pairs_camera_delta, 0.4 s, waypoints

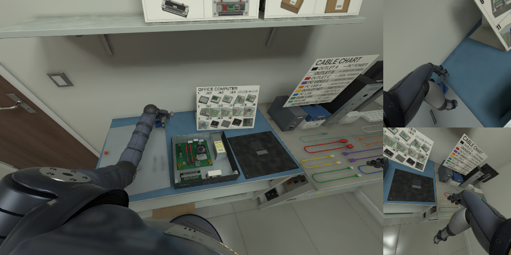R 513 147 338, 0 65 76, 37 -71 60, 96, tips 15 -12 123, 21 106 124, 4 106 125, -13 107 122, -28 104 102. L -175 -31 862, 1 65 76, -14 75 -65, 67, tips 15 -6 124, 24 -88 126, 7 -88 125, -10 -40 66, -21 -39 60. Base. Camera 727, 0 -65 -76

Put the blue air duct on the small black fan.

L: position x=-73 y=-22 z=+66 rotation rx=+0.4 ry=-15.8 rz=-17.6 grip=+1 thumb thumb_x=+0 thumb_y=+0 thumb_z=+0 index index_x=+0 index_y=+0 index_z=+0 middle middle_x=+0 middle_y=+0 middle_z=+0 ring ring_x=+0 ring_y=+0 ring_z=+0 little little_x=+1 little_y=+0 little_z=-1 | base forward=+0 left=+0 turn_left=+0.0
